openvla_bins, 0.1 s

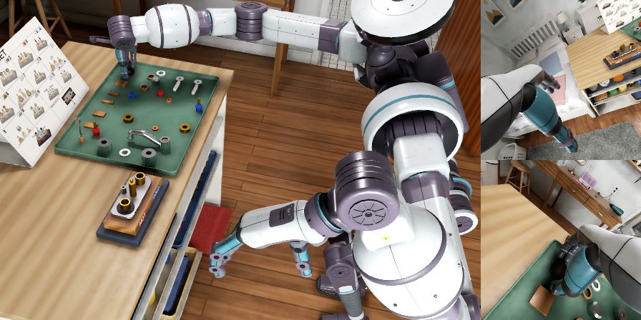R -422 -341 1870, -7 73 68, 3 -68 73, 56, tips 21 20 153, 33 96 154, 9 96 154. L 39 176 837, -7 72 69, 100 9 0, 119, tips 21 14 152, 30 -130 154, 6 -130 154. Camera 1927, 6 -73 -68

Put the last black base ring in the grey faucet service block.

128 128 128 128 128 128 120 128 128 128 128 128 128 128 128 128 128 128 128 128 128 128 255 128 128 128 128 128 128 128 128 128
